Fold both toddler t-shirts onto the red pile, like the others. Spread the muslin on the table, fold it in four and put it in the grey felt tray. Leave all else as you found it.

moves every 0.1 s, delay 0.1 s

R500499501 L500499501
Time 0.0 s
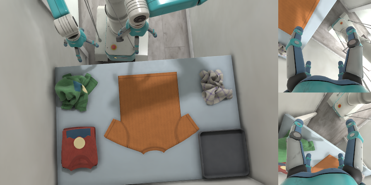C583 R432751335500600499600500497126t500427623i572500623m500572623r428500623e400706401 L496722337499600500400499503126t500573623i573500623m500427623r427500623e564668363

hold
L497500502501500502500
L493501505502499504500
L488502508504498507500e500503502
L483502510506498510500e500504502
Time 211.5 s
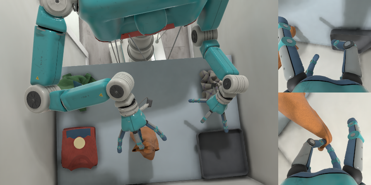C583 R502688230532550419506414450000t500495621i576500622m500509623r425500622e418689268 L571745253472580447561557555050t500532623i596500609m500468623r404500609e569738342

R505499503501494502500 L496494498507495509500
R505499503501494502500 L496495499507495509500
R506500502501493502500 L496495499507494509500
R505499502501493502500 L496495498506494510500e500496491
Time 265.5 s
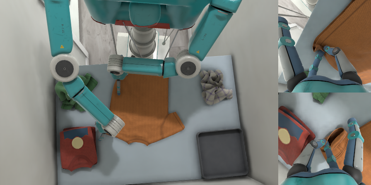C583 R454774245462593502592538494000t500497623i576500622m500503627r425500622e434692295 L474780306500600500600500495002t500505624i596500609m500490624r404500608e546715305

Lt500472476i495500504m500540463r505500504
Lt500467469i495500504m500544452r505500504
Lt500468470i495500504r505500504
Li495500504r505500504
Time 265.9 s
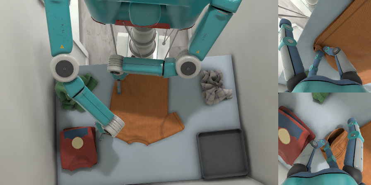C583 R454774245462593502592538494000t500497623i576500622m500503627r425500622e434692295 L474780306500600500600500495000t500504623i591500613m500491623r409500612e546715305

R501497501 L501500500i495500504r505500504
R502494502500500499500 L502498500500500500500i494500504r506500504
R503490503500500497500 L502496501500500501500i494500504r506500504
R505486505500500495500 L502491501500500502500i494500504r506500504
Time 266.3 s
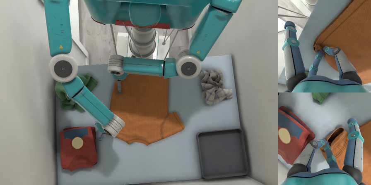C583 R455772246464593502593536494000t500497623i576500622m500503627r425500622e432690294 L475780306499600500600501495000t500505623i585500617m500491623r415500617e547715304

R507483507500500494500 L503488501500500503500i495500503r506500503
R510482507500500493500 L504488501500500504500
R512483506499500492500 L505489501500500504500
R514485504499500492500 L505491500500500504500i499500501r504500502
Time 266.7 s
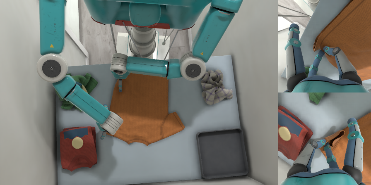C583 R459766248472596502596528494000t500497623i576500622m500503627r425500622e426687294 L476776306495600500600505495000t500505623i580500620m500491623r421500620e550715303

R516487502499500493500 L505493501501500505500i499500501r504500502
R519489502499499493500 L505495501501500506500i499500500
R521490502499499493500 L506496500500500506500i502500498
R522491502498500493500 L506496501500500506500i503500498
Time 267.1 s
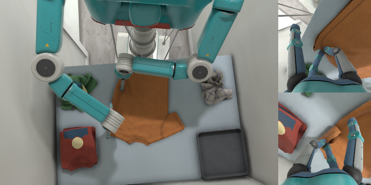C583 R467761249484599500599516494000t500497623i576500622m500503627r425500622e423685293 L479773306486599501599514495000t500504623i579500621m500491623r424500622e558716301

R523492501498500493500 L506496501500500506500i499500500
R524493501499499493500 L506497501500500506500i496500502
R523494501499499493500 L506497501501500507500i496500502
R521496502498499494500m500449441 L506498501501500506500i497500501
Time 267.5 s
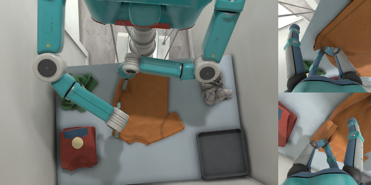C583 R478759249495600498600505495000t500497623i576500622m500503627r425500622e425685293 L481772306476597501597524495000t500504623i578500621m500491624r424500622e566718301

R521498502498500495500e508500499 L505499500500500506500i498500501
R521501501498500496500e512500499 L504499500500500506500i498500501
R519503501498500498500 L505500501500500506500
R519505501498500499500 L505501501500500506500
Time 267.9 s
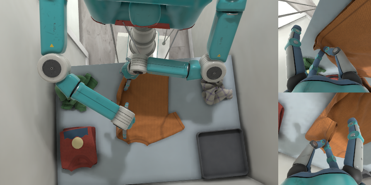C583 R487759250500600495600500495000t500497623i576500622m500503627r425500622e430685293 L483772306468595501595532496000t500504623i576500622m500491624r424500622e572719302

R518508501498500499500 L505502501500500506500
R519510501497500499500 L505503501500500506500
R519513501497500499500 L505504501501500506500
R518515500 L505504501501500506500
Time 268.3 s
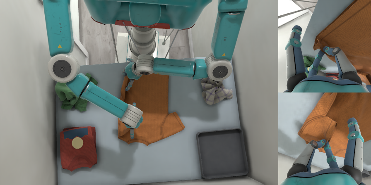C583 R495764250502600492600498495000t500497623i576500622m500503627r425500622e437689294 L485774306459591502591541496000t500504623i576500622m500491624r424500622e579721305

R517516500498500499500 L504504500500500506500
R515516501497500499500 L504505501500500506500
R513515501 L503504501500500505500
R510511500 L503503501500500503500
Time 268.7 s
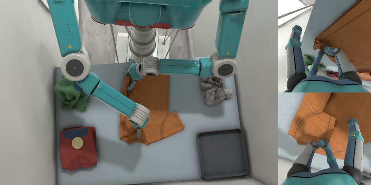C583 R501771249502599489600497495000t500497623i576500622m500503627r425500622e444692296 L486776306452588502588548496000t500504623i576500622m500491624r424500622e583723307

R506507500499500499500 L502502501500500502500
hold
hold
hold
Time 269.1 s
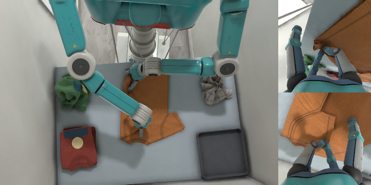C583 R503774249503599488600496495000t500497623i576500622m500503627r425500622e448695298 L487777306450587502587550496000t500504623i576500622m500491624r424500622e585724308

R501498501
hold
hold
L499499500
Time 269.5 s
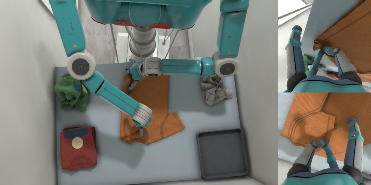C583 R503774249503599488600496495000t500497623i576500622m500503627r425500622e448695298 L487777306450587502587550496000t500504623i576500622m500491624r424500622e585724308

hold
R500499500
hold
hold
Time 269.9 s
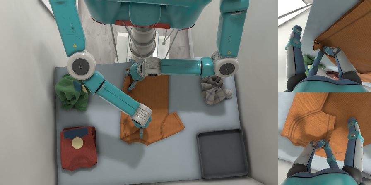C583 R503774249503599488600496495000t500497623i576500622m500503627r425500622e448695298 L486777306450587502587550496000t500504623i576500622m500491624r424500622e585724308

hold
hold
hold
hold
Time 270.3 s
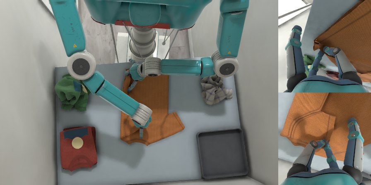C583 R503774249503599488600496495000t500497623i576500622m500503627r425500622e448695298 L486777306450587502587550496000t500504623i576500622m500491624r424500622e585724308

hold
hold
hold
hold
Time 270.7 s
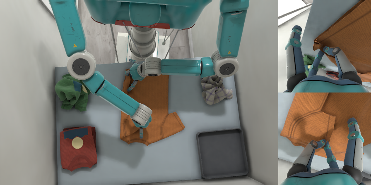C583 R503774249503599488600496495000t500497623i576500622m500503627r425500622e448695298 L486777306450587502587550496000t500504623i576500622m500491624r424500622e585724308

hold
hold
hold
hold
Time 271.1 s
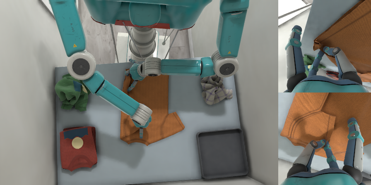C583 R503774249503599488600496495000t500497623i576500622m500503627r425500622e448695298 L486777306450587502587550496000t500504623i576500622m500491624r424500622e585724308

hold
R502499501 L499496501500500494500t500469471
R504500501499500500500 L499495501499501489500t500479481i505500497m500534468r495500497
R504500501 L498495500499501487500t500502495i514500492m500508491r487500493
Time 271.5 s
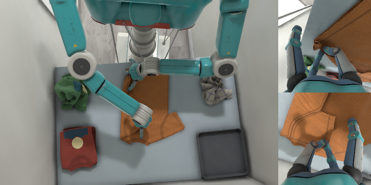C583 R504774249503599488600496495000t500497623i576500622m500503627r425500622e449695298 L486776306457590502590543495000t500504623i576500622m500491624r424500622e581722306

R503500501499500500500 L499496500499500486500t500519500i515500491m500486499r484500491
R503500501 L499497501499500486500t500522501m500481500r486500491
R503500501 L498498501499500486500t500522503i510500492m500477503r491500493
L498499501499500486500t500509501m500488502r494500495
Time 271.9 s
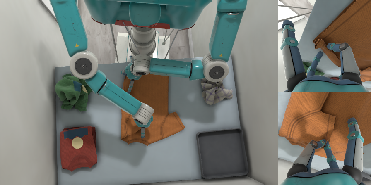C583 R505775249503599487600496495000t500497623i576500622m500503627r425500622e451695298 L486776306477597501597523495034t500525623i591500613m500478622r408500612e571719302

R502499501 L498499501499500486500t500501501m500496501
R502499500 L498499501499500486500t500497500m500501500
R503500500 L497499500499500486500t500498500r499500499
L497500500499500486500
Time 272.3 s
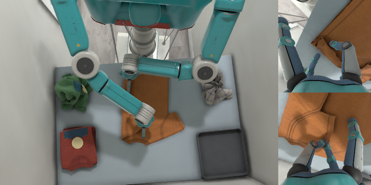C583 R506775249503599487600496495000t500497623i576500622m500503627r425500622e452695299 L486776306498600500600502495039t500526623i596500609m500474623r404500609e559716301

L497501501499500487500
L498500501499500492500
L500499501
hold
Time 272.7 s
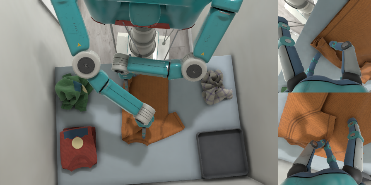C583 R506775249504599487600496495000t500497623i576500622m500503627r425500622e452695299 L485777306511599499599489495039t500526623i596500609m500474623r404500609e551714302

hold
hold
R501499501t500532470m500450445 L506499500500500499500
Rt500523480i505500497m500459462r494500497 L512499500500500497500
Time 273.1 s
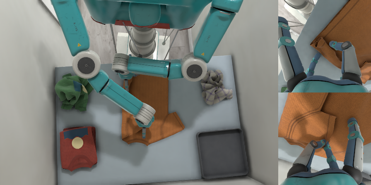C583 R506775249503599487600496495000t500497623i576500622m500503627r425500622e453696299 L486777306511599499599489495039t500526623i596500609m500474623r404500608e552714302

Rt500502494i514500492m500480483r488500494 L514499500500500496500
Rt500486500i514500491m500507495r481500488 L513499501500500497500
R501498501t500484501i511500493m500520498 L514498500
R502497501t500483502i506500495m500521496 L515498500
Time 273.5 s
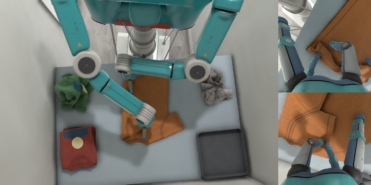C583 R507775249504599487600496495000t500491621i589500615m500504624r411500615e453696299 L491777306515599499599485495039t500526623i596500609m500474623r404500608e555714301

R502496501t500491501i505500496m500516499r496500496 L514497500
R502496501t500498500m500505500r497500497 L513496501500500501500
R503493500t500502500m500499501 L512493500500500503500
R505490501i503500497r498500498 L511490500500500505500
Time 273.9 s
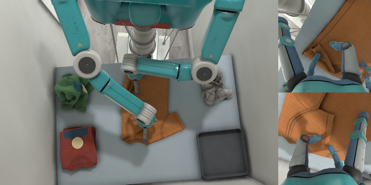C583 R508774249504599487600496495028t500479623i592500612m500521622r407500611e453695299 L497776306514599499599486495039t500526623i596500609m500474623r404500608e561715299

R504488501i503500497 L509488500501500506500
R502486501i503500497 L507487500501500506500
R500485501r498500498 L505487500500500505500
R499486502i503500497 L503487500500500504500
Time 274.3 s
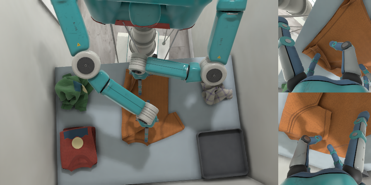C583 R509768249503599487600496495024t500481623i592500612m500519623r408500612e452692298 L501770305504600500600496494039t500526623i596500609m500474623r404500608e571714298

R498485502r498500498 L502487501500500503500
R498485502r495500496 L501488501500500503500
R499489502 L500492500
L500496500
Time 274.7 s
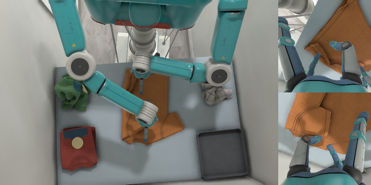C583 R508763250503599487600496495024t500481623i592500612m500519623r407500611e449690296 L502766305500600500600500494039t500526623i596500609m500474623r404500608e573713297

R500499501
hold
hold
hold
